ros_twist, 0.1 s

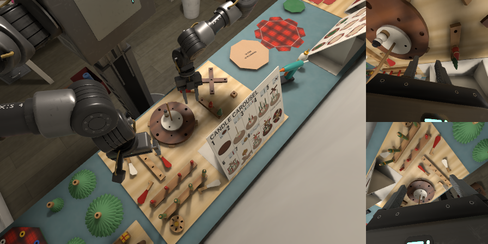R 481 -300 310, 0 0 -100, -64 -77 0, 110. L 414 40 131, 35 -26 -90, 59 81 0, 41. Base. Camera 712 -303 877, -31 28 -91, 77 63 -7

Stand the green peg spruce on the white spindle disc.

right_twist: {linear: {x: 0.000, y: 0.000, z: 0.000}, angular: {x: 0.00, y: 0.00, z: 0.00}}
right_gripper: {position: 0.110}
left_twist: {linear: {x: 0.163, y: 0.147, z: 0.000}, angular: {x: 0.00, y: 0.00, z: 0.45}}
left_gripper: {position: 0.044}
cmd_vel: {linear: {x: 0.000, y: 0.000}, angular: {z: 0.00}}
